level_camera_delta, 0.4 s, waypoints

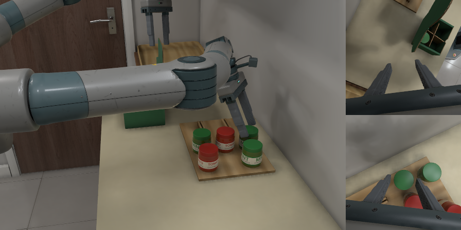R 222 551 939, 36 91 -19, -46 0 -89, 70. L -65 400 1383, 4 97 -24, -72 -14 -68, 66. Base. Camera 1455, -1 47 88, 100 2 0

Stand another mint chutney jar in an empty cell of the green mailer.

R499502500500500500460 L500500500 B500500500
